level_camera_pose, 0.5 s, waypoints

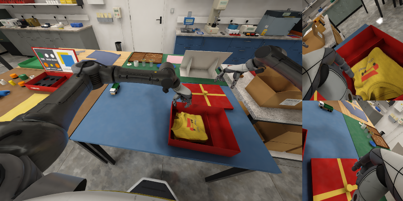R 482 403 545, 0 100 0, -69 0 73, 65, tips 10 0 135, 21 102 136, 6 61 117, -12 68 122. L 178 458 400, 0 100 0, -98 0 18, 28, tips 14 -20 134, 16 -81 135, 7 -47 80, -11 -43 71. Base. Head 9 46. Camera 626, 0 72 69, 100 0 0
R620601386500600500431500573065t500500500i500500500m500500500r500500500 L545615350500600500402500518028t500500500i500500500m500500500r500500500 B500500500 E500500

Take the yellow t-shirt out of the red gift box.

R620601386500600500431500573073t499490498i495510498m501486464r501475450 L544615350500600500402500518027
